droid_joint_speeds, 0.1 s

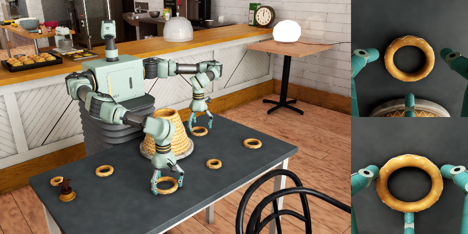R joints 92 12 -108 43 -105 95 -46, 661 -151 15, 0 0 -100, -68 -74 0, 102, tips 0 -59 147, 52 30 147, -51 29 147. L joints 83 60 -84 127 -130 112 67, 389 274 44, 0 0 -100, 80 60 0, 104, tips 0 60 147, 51 -30 147, -52 -30 147. Torso joints 270. Base. Camera 1534 -763 759, -73 56 -40, 62 78 -3

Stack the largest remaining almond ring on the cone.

[0.00, 0.00, 0.00, -0.01, 0.00, 0.00, -0.01, 0.42, 0.000, 0.047, -0.002, -0.050, -0.027, -0.007, 0.055, -0.027, -0.006, 0.00, 0.00, 0.00, 0.00, 0.00, 0.00, 0.00, 0.27, 0.000, 0.000, 0.000, 0.000, 0.000, 0.000, 0.000, 0.000, 0.000, 0.000, 0.000, 0.000, 0.00]
